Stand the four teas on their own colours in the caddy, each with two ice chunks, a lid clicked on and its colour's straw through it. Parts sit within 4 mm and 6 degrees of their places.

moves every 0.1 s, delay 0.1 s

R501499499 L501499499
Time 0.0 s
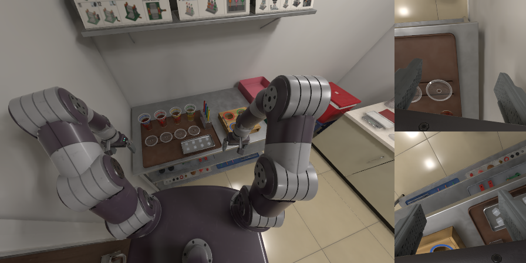C554 R550659337500600501400500497094e548542301 L403660333500600500400500497094e426548297

R501497499 L501496499
R500491499e500491500 L500490499e500491500
R500485499e500485501 L500485498e499485501
R501484499e500484502 L500485498e499484502
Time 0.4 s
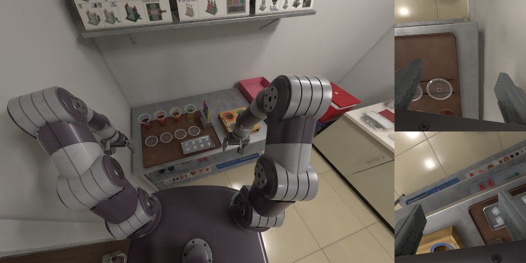C554 R550659337500600501400500497094e548543300 L403660333500600500400500497094e427549297

R501490499e500490501 L501490499e500491501
hold
hold
hold
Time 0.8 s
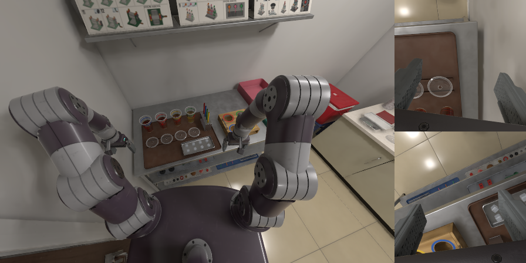C554 R550659337500600500400500497094e548543301 L403660333501600500400501496094e426548297

hold
hold
B502497501
B506491504
B511482509
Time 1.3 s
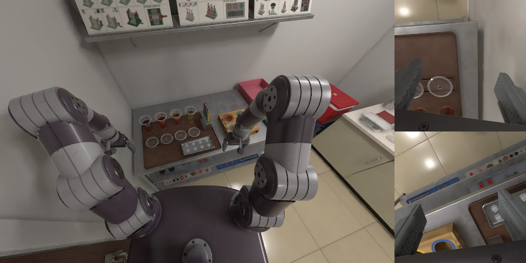C554 R550659337500600501400500497094e549542301 L403660333501600500400501497094e427548298

B517473513
B522465516
R504501501 B527458519
B531452523
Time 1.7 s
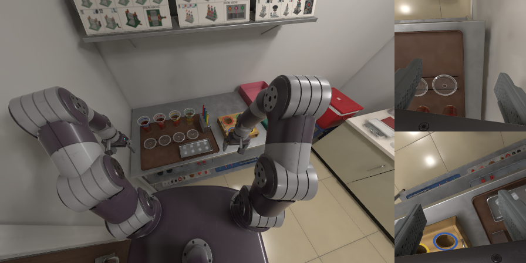C554 R551659337500600501400500497094e550543302 L404660333501600500400501497094e428548298

B534448525
B536445526
B537443527
B537443527
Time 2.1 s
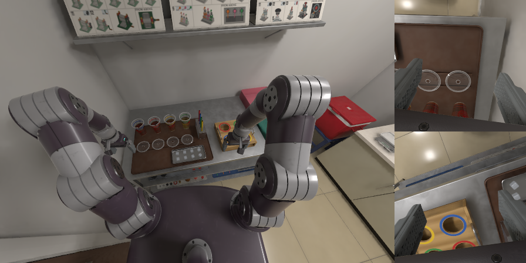C554 R550659337500600501400500497094e548542301 L403660333501600500400501497094e427548298

B537444526
B534447525
B531451523
B527458520
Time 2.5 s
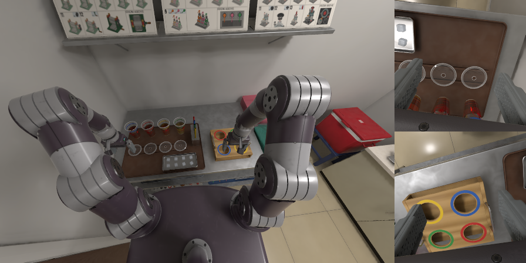C554 R550659336500600500400500497094e547542300 L402660333500600500400500496094e426548297

B523465516
B518472513
B512481509
B506490505
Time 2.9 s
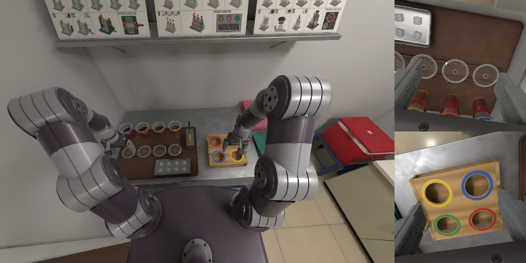C554 R549659336500600500400500497094e547542300 L402660332500600500400500497094e425548296

hold
hold
hold
hold
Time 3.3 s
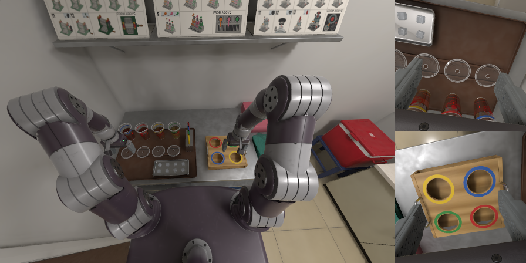C554 R550659336500600501400500497094e548542300 L403660333500600500400500496094e426548297

hold
hold
hold
R500499498
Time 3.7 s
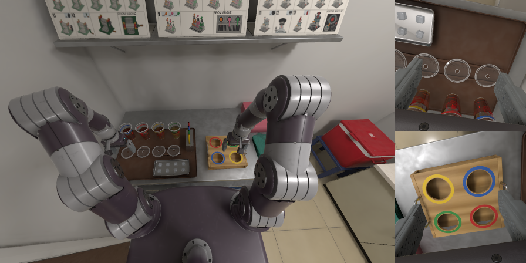C554 R550659337500600500400500497094e548542300 L403660333501600499400500497094e426548297

hold
hold
R506499498501498500500 L506502505503500502500
R515499495502494500500 L514507514506501504500
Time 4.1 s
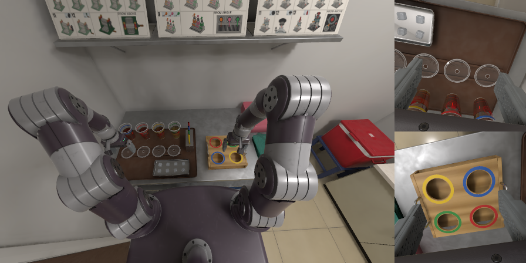C554 R550659337500600501400500497094e548542301 L403660333501600500400501496094e426548297

R526499492504489501500 L524512522511501506500
R534498490505486501500 L531516530515501506500
R538498488506484501500 L536518534518501505500
R539497487506483501500 L537518536520501504500
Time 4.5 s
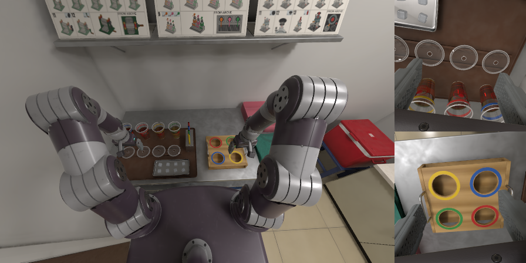C554 R559659334499600506402500482094e554541297 L411666342493599514400493497094e432550301

R539497487506483501500 L537518536520501503500
R538498488506483502500 L538517536520502501500
R538498488505483502500 L541516537521502499500
R538498487505483502500 L540517535521503497500
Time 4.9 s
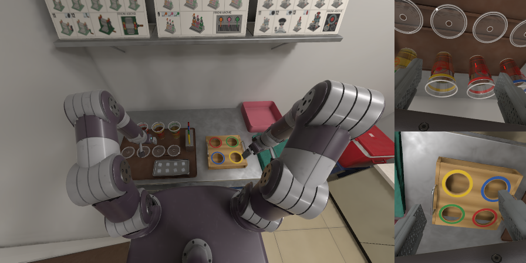C554 R576658329493599514409499458094e563541291 L426674357489591540401489496094e439557308

R538498487505483503500 L539519534520504496500
R537498487505483503500 L539520534519505495500
R537497487505483503500 L538522533518505495500
R537498486504483503500 L537524532517506495500
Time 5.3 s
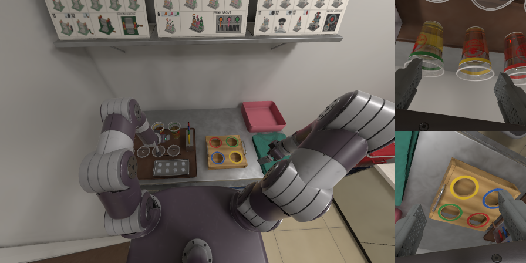C554 R592657324484597519423500436094e572544287 L442682373495577564400495498094e446571318

R536498486504483504500 L531521526514505496500
R535498487503484504500 L523517518510502498500
R531498488503486503500 L513510510506501499500
R523498490502489503500 L505504504
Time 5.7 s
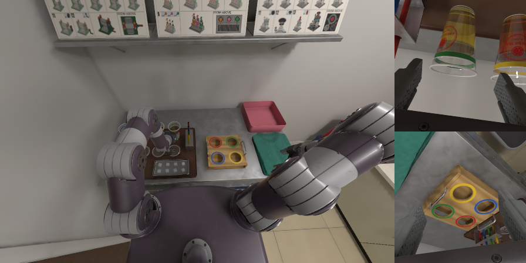C554 R607656318473594519441500419094e584549285 L455692384502564577400499503094e453588325

R512498493501493502500 L500500500
R503499497
hold
R499499499
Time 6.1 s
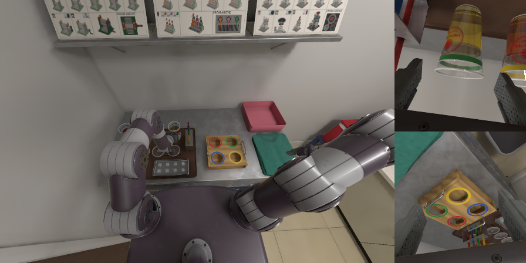C554 R614656316468593518451500413094e590552284 L456693385503562579400500504094e454590326

hold
hold
hold
R498498498 L498498499
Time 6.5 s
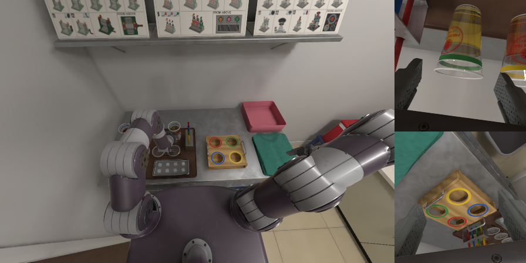C554 R614656316469593518450500413094e590552284 L457693385503562579400500504094e454590326

hold
hold
hold
hold
